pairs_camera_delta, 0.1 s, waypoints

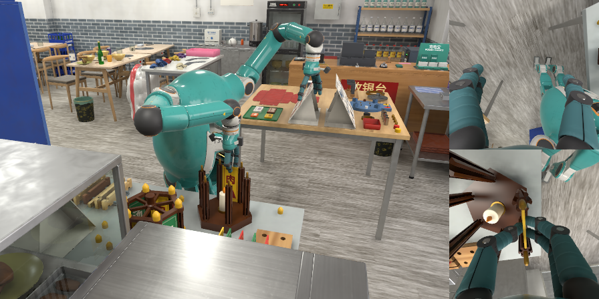R 23 70 1329, 2 90 44, 33 -42 84, 0, tips 0 -8 145, 12 7 146, -12 7 146. L 373 -243 1560, 0 92 39, -69 28 -67, 126, tips 0 75 145, 12 -74 147, -12 -74 147. Base. Camera 756, 0 -92 -39

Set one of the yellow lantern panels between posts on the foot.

R: position x=+0 y=+0 z=+0 rotation rx=-0.1 ry=-0.1 rz=+0.8 thumb thumb_x=+0 thumb_y=-2 thumb_z=+0 index index_x=+0 index_y=+0 index_z=+0 middle middle_x=+0 middle_y=+0 middle_z=+0 | L: position x=+0 y=+0 z=+0 rotation rx=-0.2 ry=+0.0 rz=-0.1 | base forward=+1 left=+0 turn_left=+0.0
